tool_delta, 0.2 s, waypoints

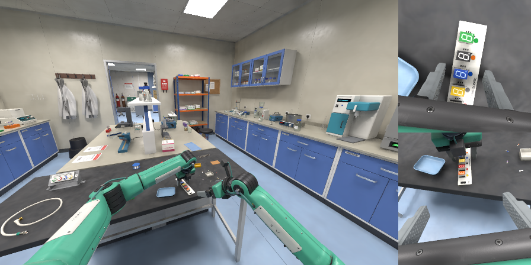R 48 431 524, -54 57 62, 76 1 65, 110. L -100 536 702, -19 94 28, 82 0 57, 56. Camera 553, 0 29 96, 100 0 0

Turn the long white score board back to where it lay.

R500500501501499500500 L499500502500501499460
